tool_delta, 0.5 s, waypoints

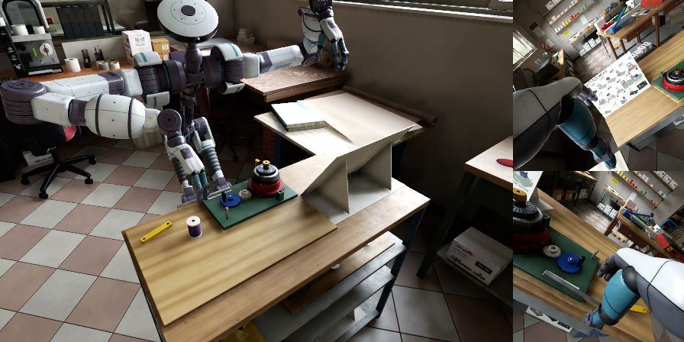R -218 656 856, 1 100 -2, 55 -2 -83, 87, tips 22 4 153, 30 111 155, 6 113 154. L 305 322 1308, 0 100 0, -49 0 87, 119, tips 21 14 152, 30 -130 154, 6 -130 154. Base. Camera 746, 0 56 83, 100 0 0

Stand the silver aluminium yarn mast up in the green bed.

R481501506501500500461t500519500i500479500m500478500 L500500501 B500500500
